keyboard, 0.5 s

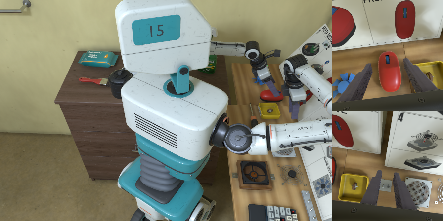R 512 864 800, 26 97 -1, -4 0 -100, 28. L 496 903 1001, 57 82 -1, -3 1 -100, 76. Base. Camera 969, -1 72 69, 100 2 0

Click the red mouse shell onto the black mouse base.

L> a26 r59 w19
